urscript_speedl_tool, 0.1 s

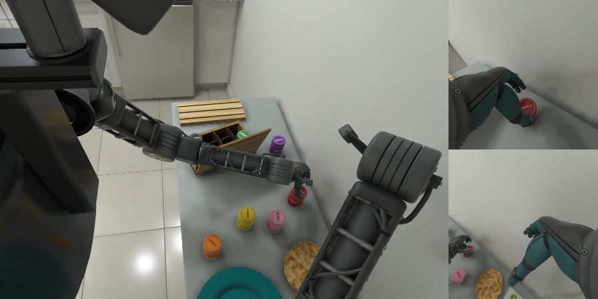R 337 459 274, 4 99 10, 92 -7 39, 96, tips 15 -12 123, 21 106 124, 4 106 125, -13 107 122. L 344 835 504, 37 91 -17, -42 0 -91, 65, tips 15 -7 124, 24 -87 126, 7 -87 125, -10 -40 66. Base. Camera 943, 7 79 61, 100 -8 0

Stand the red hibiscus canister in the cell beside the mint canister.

speedl(in_tool([0.000, 0.000, 0.000, 0.00, 0.00, 0.00]), a=5) # right
rq_move(0) # right
set_thumb([0.000, 0.000, 0.000]) # right
set_index([0.000, 0.000, 0.000]) # right
set_middle([0.000, 0.000, 0.000]) # right
set_ring([0.000, 0.000, 0.000]) # right
speedl(in_tool([-0.024, -0.002, 0.064, 0.00, 0.00, 0.00]), a=5) # left
rq_move(81) # left
set_thumb([0.000, 0.000, 0.000]) # left
set_index([0.000, 0.000, 0.000]) # left
set_middle([0.000, 0.000, 0.000]) # left
set_ring([0.000, 0.000, 0.000]) # left
set_base([0.000, 0.000, 0.00])
